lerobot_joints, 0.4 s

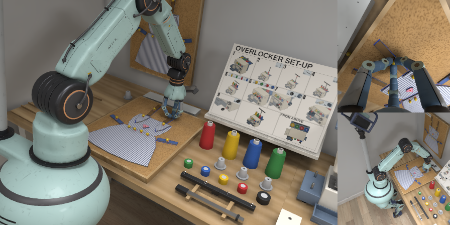R joints 8 36 98 2 38 159, 495 -72 19, -1 0 -100, -98 -22 1, 6, tips 0 -11 146, 9 5 146, -10 5 146. Torso joints 262. Base. Camera -525 -574 668, 78 40 -49, 50 -86 9
{"j1.pos": 7.7, "j2.pos": 36.4, "j3.pos": 97.8, "j4.pos": 1.6, "j5.pos": 37.7, "j6.pos": 158.7, "grip.pos": 4, "thumb_x.pos": 0.0, "thumb_y.pos": -10.9, "thumb_z.pos": 146.1, "index_x.pos": 9.1, "index_y.pos": 5.4, "index_z.pos": 146.2, "middle_x.pos": -9.5, "middle_y.pos": 5.1, "middle_z.pos": 146.0, "t1.pos": 261.9, "forward.pos": 0.0, "left.pos": 0.0, "turn_left.pos": 0.0}

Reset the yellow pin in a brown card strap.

{"j1.pos": 7.7, "j2.pos": 36.2, "j3.pos": 97.8, "j4.pos": 1.5, "j5.pos": 37.9, "j6.pos": 158.7, "grip.pos": 0, "thumb_x.pos": 0.0, "thumb_y.pos": -4.4, "thumb_z.pos": 142.6, "index_x.pos": -0.2, "index_y.pos": -0.2, "index_z.pos": 141.2, "middle_x.pos": -0.9, "middle_y.pos": 0.5, "middle_z.pos": 141.8, "t1.pos": 261.9, "forward.pos": 0.1, "left.pos": 0.0, "turn_left.pos": 0.0}
